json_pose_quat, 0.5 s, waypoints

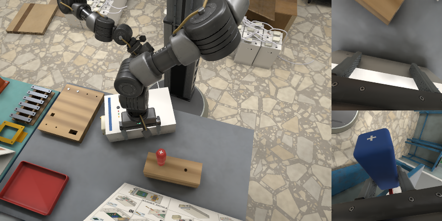R 250 -14 28, 7 71 -70, -39 66 64, 42. L 573 78 60, 9 6 -99, 54 -84 0, 109. Base. Camera 847 285 794, -47 -19 -86, -38 92 0
{"right": {"position": [0.250, -0.014, 0.028], "rotation": [0.108, -0.173, 0.905, 0.375], "gripper": 0.042}, "left": {"position": [0.573, 0.078, 0.060], "rotation": [0.015, -0.959, -0.279, -0.052], "gripper": 0.109}, "base": [0.000, 0.000, 0.000]}

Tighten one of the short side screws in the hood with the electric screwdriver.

{"right": {"position": [0.254, -0.010, 0.028], "rotation": [0.111, -0.171, 0.903, 0.378], "gripper": 0.032}, "left": {"rotation": [0.015, -0.959, -0.277, -0.051]}}
